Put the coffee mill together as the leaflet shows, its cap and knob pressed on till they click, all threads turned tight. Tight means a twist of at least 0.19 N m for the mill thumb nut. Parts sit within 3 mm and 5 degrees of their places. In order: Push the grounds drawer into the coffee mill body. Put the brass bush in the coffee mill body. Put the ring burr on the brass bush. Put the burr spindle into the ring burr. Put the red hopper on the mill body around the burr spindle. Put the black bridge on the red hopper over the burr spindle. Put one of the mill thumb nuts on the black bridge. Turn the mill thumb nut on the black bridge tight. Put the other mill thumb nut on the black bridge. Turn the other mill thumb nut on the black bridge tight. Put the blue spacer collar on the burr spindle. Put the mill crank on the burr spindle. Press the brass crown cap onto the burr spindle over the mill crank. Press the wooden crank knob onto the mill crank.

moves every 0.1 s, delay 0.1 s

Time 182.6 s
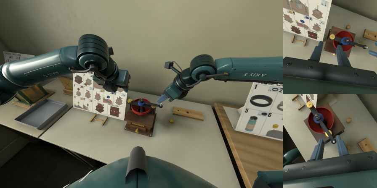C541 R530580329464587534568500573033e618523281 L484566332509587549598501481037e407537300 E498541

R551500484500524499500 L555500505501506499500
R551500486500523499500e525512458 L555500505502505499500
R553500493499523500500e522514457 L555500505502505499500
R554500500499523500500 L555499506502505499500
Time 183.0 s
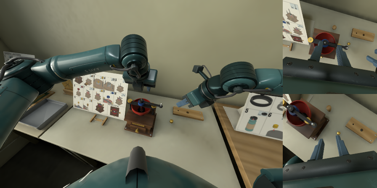C541 R552579324478587544590501544033e630529262 L509566335513586550596500473037e429536307 E498541

R555501501499523499500 L555499506501505499500
R555500498500522499500 L554500506501505499500
R555499494500521499500 L554502506502505499500
R554500489499521499500 L553506505502505499500
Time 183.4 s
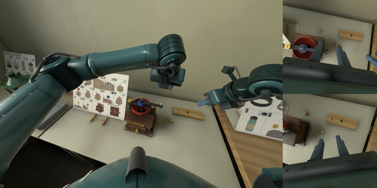C541 R574579323492587548599501516033e634536249 L530566337517585549594500467037e445534309 E498541

R553500486499521499500 L546517505502505499500
R551500483500521499500 L536528504501504499500
R550500479500521499500e496525463 L522536503501502499500
R549500475499521500500e494526463 L511541502
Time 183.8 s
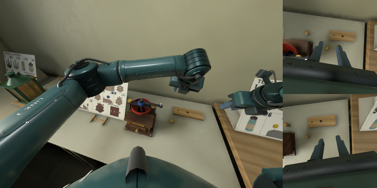C541 R600580314510588547598500480033e635549227 L550577339520584550592501461037e464539306 E498541

R547500472499522500500e491523467 L504544501
R545500469499523499500e490520468 L501545500
R543499466500524499500e488517468 L499545500
R541500464499525500500e488515470 L499544500
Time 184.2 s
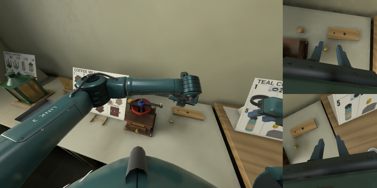C541 R618579302523588542587501451033e631557216 L551595339521584550592500462037e465547306 E498541

R541500468499524500500e489512478 L500544500
R540500474499522499500 L500544500
R533500482499517500500 L500544500500501500500
R523500489500511500500e498491491 L500542500
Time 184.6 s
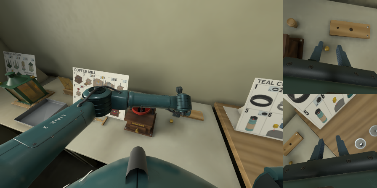C541 R636579288536589530564500423033e626562204 L551617339521584550592500461037e466559303 E498541

R512500496500505499500 L500534499
L499524499
L499512500
R499500500500500500500 L500503500
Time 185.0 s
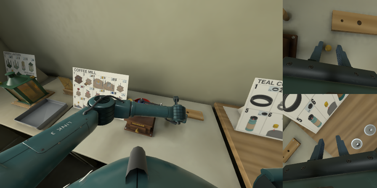C541 R640579287538588528560500420033e626560203 L550628339521584550592501461037e467565301 E498541

hold
R500500500
L500501500
L500507500
L500514500
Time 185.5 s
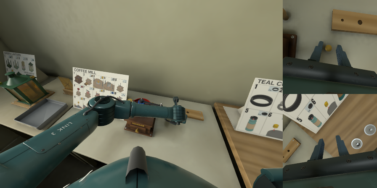C541 R639579287538588528560500420033e626560203 L551630339521584550592500461037e467566301 E498541

L500517500
L500518500
L500515500
L500511500
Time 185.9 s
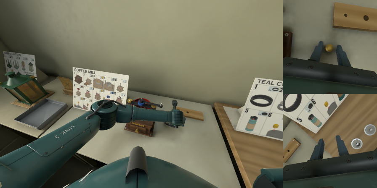C541 R639579287538588528560500420033e626560203 L551636339521584550592501461037e468569299 E498541

L500506500
hold
hold
L499501500500500500463
hold
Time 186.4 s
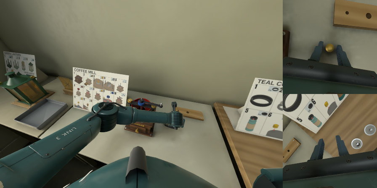C541 R639579287538588528560500420033e626560203 L551638339521584551592500461037e469570299 E498541

hold
hold
hold
hold
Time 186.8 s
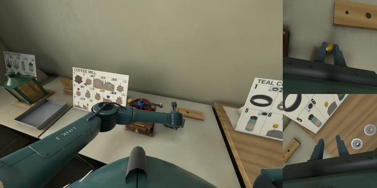C541 R639579287538588528560500420033e626560203 L551638339521584551592500461021e468570299 E498541

L499495500
L499484500
L501469500e496481508
L501456500e495473511
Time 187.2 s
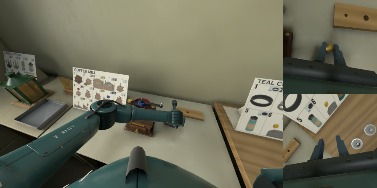C541 R639579287538588528560500420033e626560203 L550633339521584550592500461021e468569300 E498541

L500449500
L500447501
L500446501
L500446500
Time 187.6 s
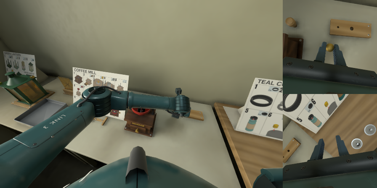C541 R639579287538588528560500420033e626560203 L550608339521584550592500461021e464554305 E498541

L499447500
L497446501
L489450501500502500500
L477456500500508500500
